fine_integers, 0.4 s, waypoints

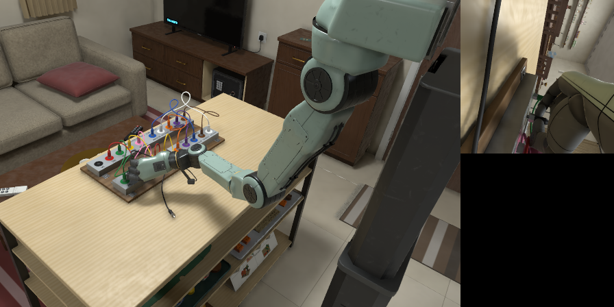R 731 -25 65, 90 -3 -42, 8 99 10, 0, tips 20 44 128, 24 67 131, 8 54 76, -13 51 68. Base. Camera -118 680 931, 43 -69 -58, -81 -58 9
73146,-2514,6500,1423,20042,456,0,2003,4363,12829,2445,6730,13124,833,5403,7614,-1340,5131,6768,0,0,0

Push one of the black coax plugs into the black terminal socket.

73187,-2741,4880,1430,20099,430,0,2524,6426,11656,2921,4603,11725,837,5319,7576,-1342,5127,6777,-10,-1,-3
